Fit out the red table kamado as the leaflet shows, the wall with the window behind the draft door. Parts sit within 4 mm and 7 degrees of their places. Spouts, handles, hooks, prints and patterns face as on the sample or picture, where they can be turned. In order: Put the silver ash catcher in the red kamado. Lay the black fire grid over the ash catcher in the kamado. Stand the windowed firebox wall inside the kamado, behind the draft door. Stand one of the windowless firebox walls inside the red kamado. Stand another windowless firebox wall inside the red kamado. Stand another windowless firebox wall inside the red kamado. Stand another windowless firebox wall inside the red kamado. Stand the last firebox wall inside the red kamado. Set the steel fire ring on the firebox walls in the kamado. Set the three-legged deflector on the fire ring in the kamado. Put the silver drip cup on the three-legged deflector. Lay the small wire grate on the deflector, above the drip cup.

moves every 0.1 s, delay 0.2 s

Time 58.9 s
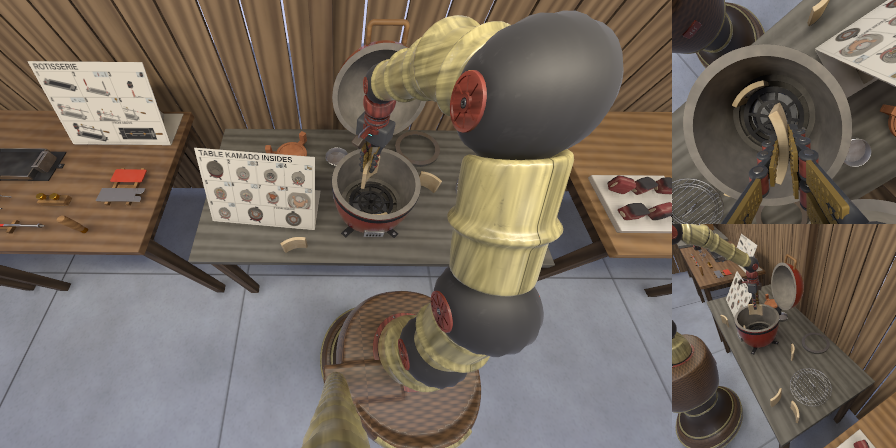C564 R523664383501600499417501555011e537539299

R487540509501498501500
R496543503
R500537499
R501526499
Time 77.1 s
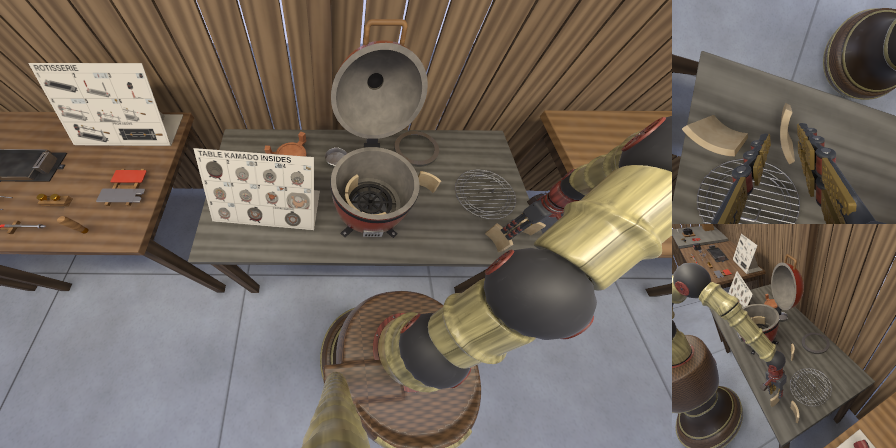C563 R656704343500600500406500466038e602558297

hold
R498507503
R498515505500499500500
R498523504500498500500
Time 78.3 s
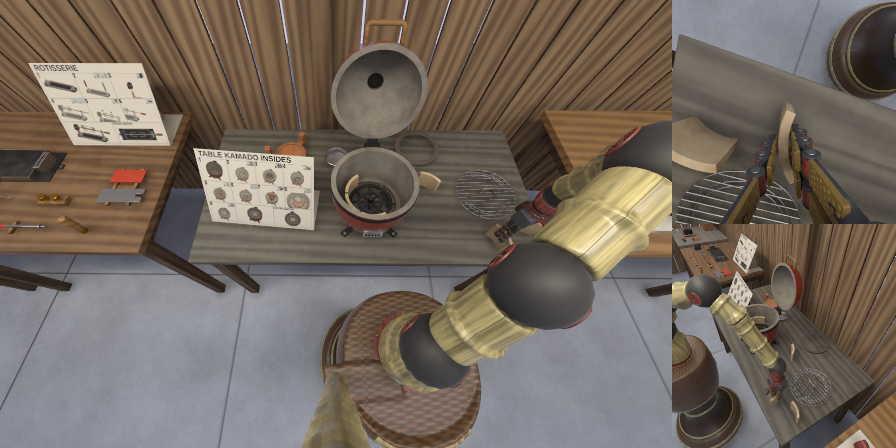C563 R656718345500600500406500465014e607567302

hold
R499488499
R497476500
R492461502
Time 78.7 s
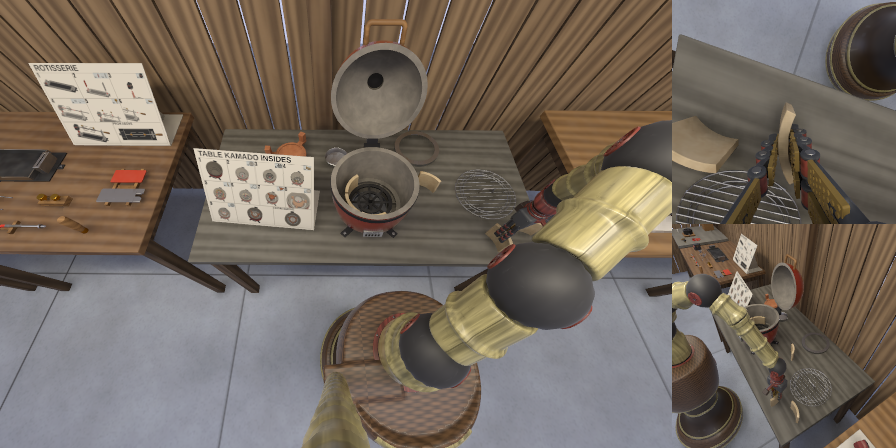C564 R655717345500600499406499465014e606566302

R483454502500502500500
R475451505500505500500
R468453506500507500500
R464456508500509501500
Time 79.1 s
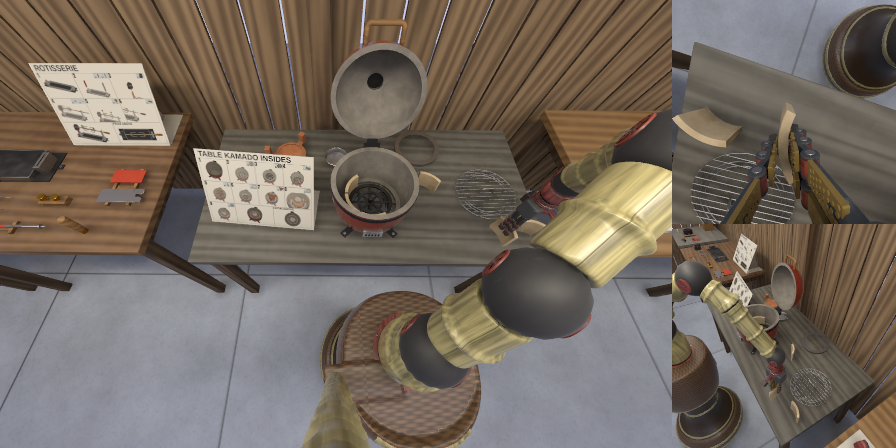C563 R649700346500600500405500468013e596555297

R461458508500511501500
R460460508500512501500
R458461508500512501500
R456463508500512501500
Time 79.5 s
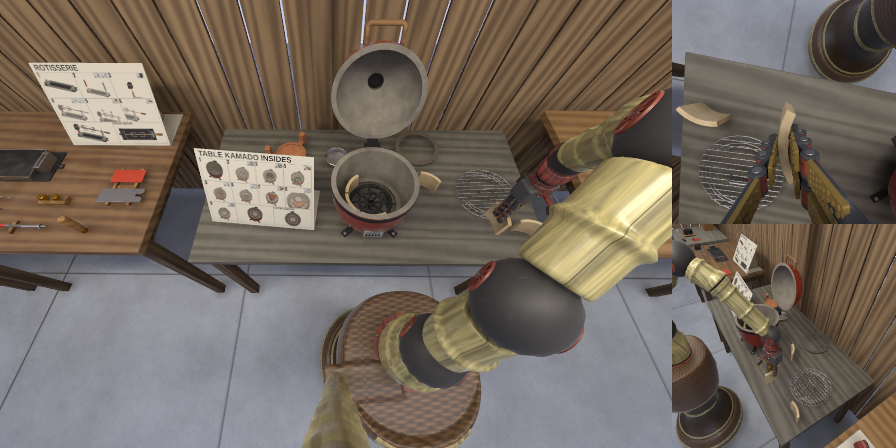C563 R634682350501600500402501483013e582544291

R456464508500512501500
R456464508500512501500
R455463508500512501500
R454465507500512501500
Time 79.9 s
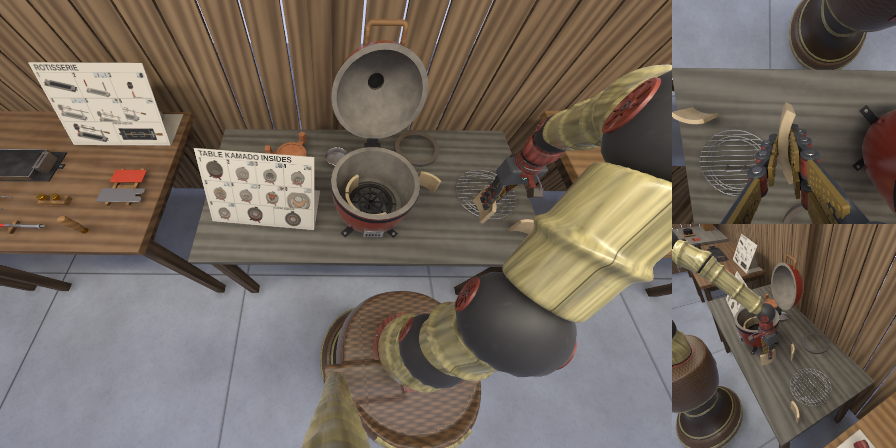C563 R616668354501600500400501500013e569536284

R454466507500512501500
R453467507500512501500
R452469508500512501500
R449474508500512502500
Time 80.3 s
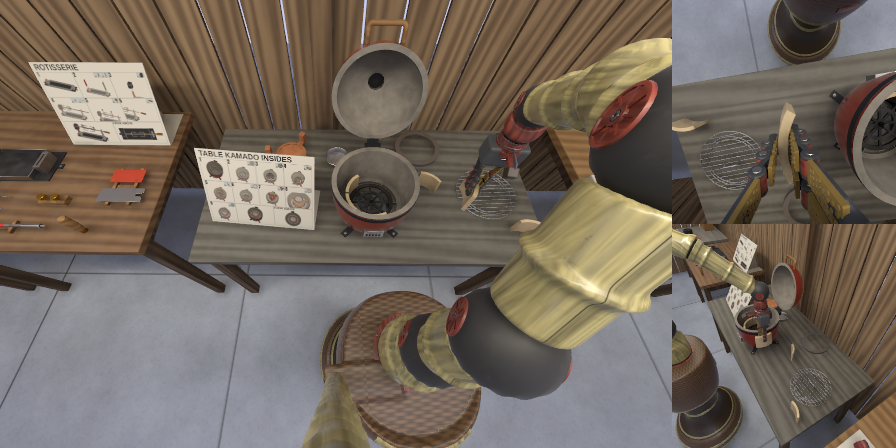C563 R600655357501600500401501515013e561532278

R447480509500512502500
R447488509500512501500
R448497510500512501500
R453509509500510501500
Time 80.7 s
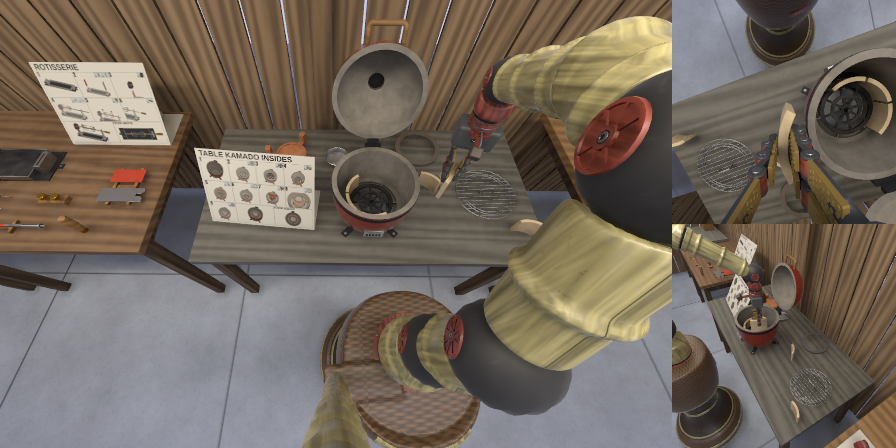C563 R576646362501600500406501534013e552529272

R460520508500509501500
R469532506500508501500
R477540505501506501500
R485547502501504501500e499510531
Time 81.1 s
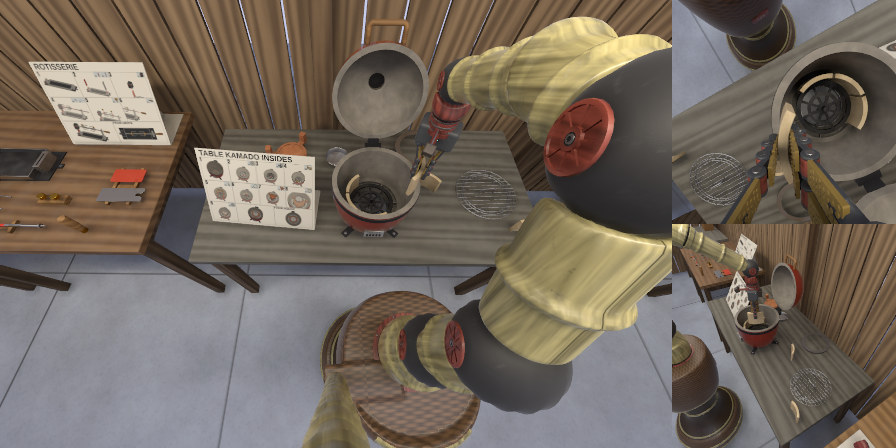C563 R559654366501600499412501547013e549530277

R491547501501503501500e500512533
R496540500e501512528
R499528499e501511521
R500513498e501506512
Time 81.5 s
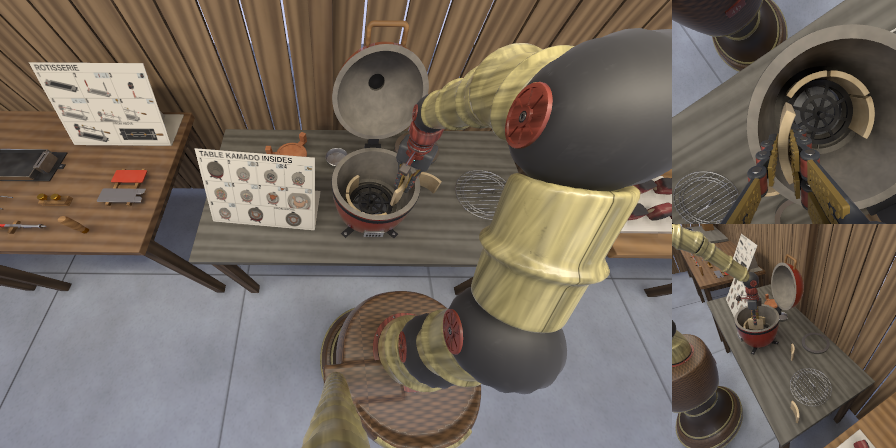C563 R554672367500600500414501551013e549534286

Re501503507
R501498499
hold
hold
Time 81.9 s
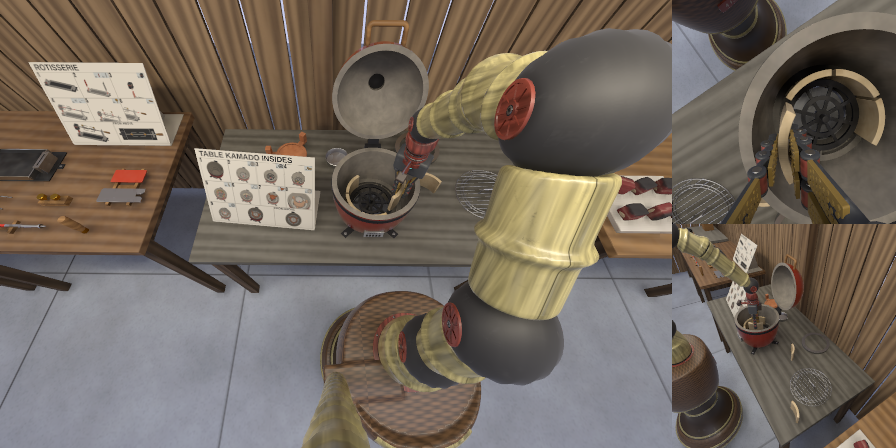C563 R554677366500600500414500551013e549536290

hold
R501498499
hold
R501498499
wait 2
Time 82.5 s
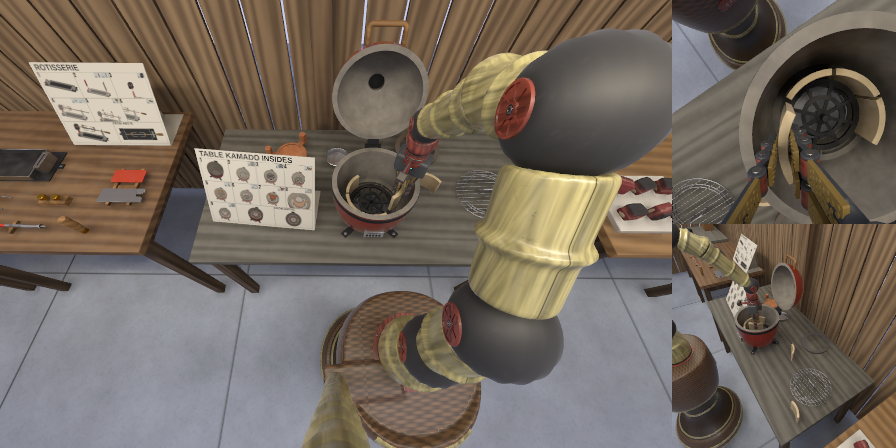C563 R554677366500600500414500551013e549536290

R502506498
R502515497
R502527498
R501534499
R500534498
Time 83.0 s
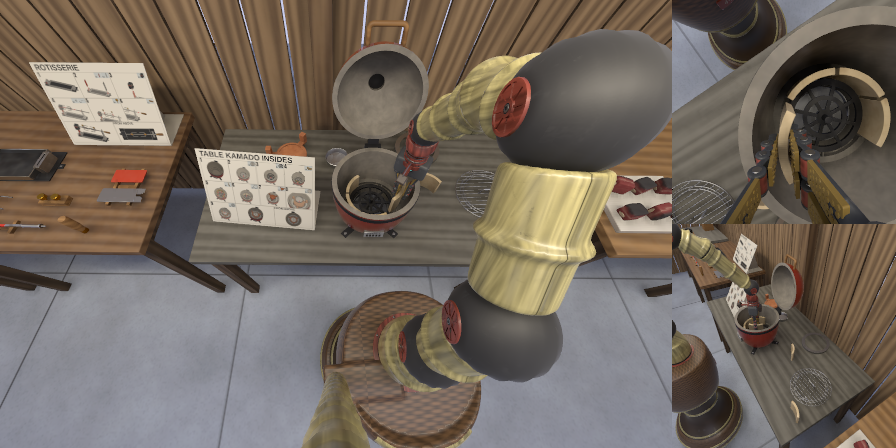C563 R555682366500600500414500551013e550539295

R500528498
R500519498
R501513498
R501505499
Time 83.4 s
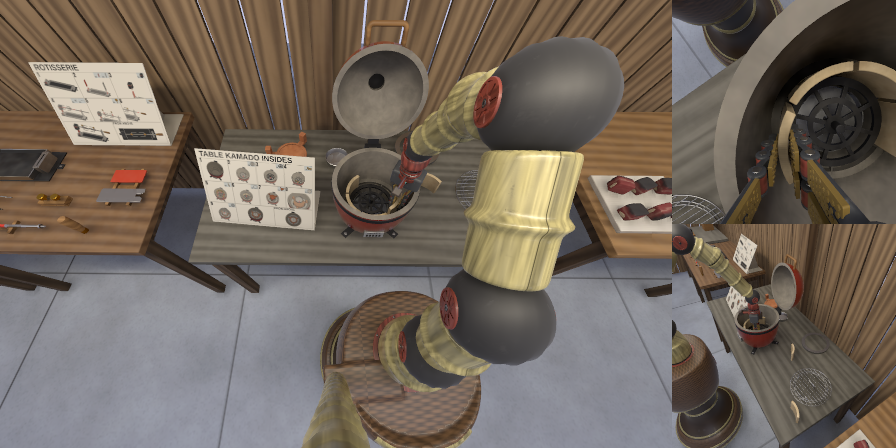C564 R555696366500600500414500551013e550545303

R500500499
hold
hold
R501502499
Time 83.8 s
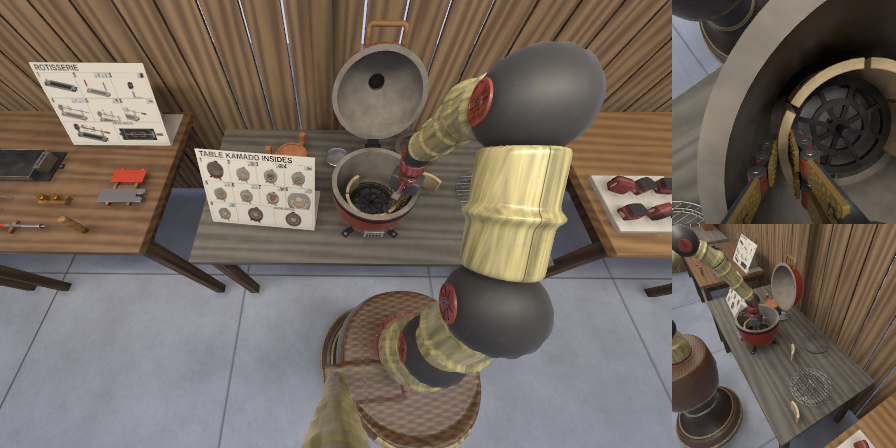C564 R555699366500600500414500551013e550545304

R501506499
hold
R500500500500499500510
R500499499500499500507
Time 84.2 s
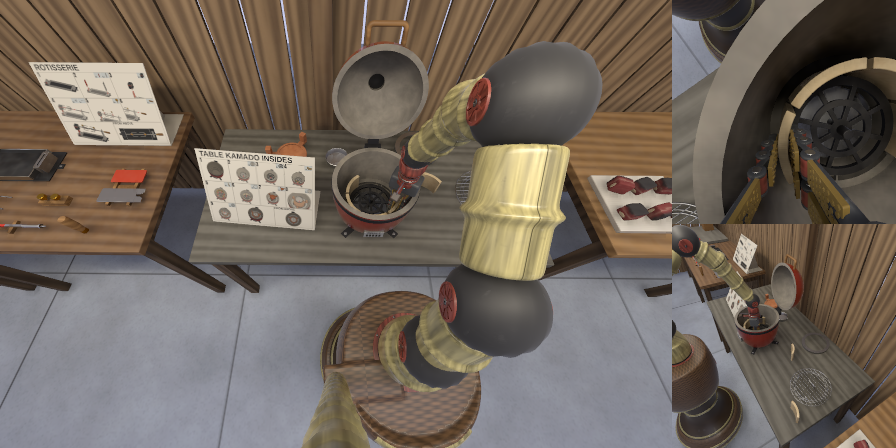C564 R555701366500600500414500551013e550547305

R500499499500500500500
hold
hold
hold
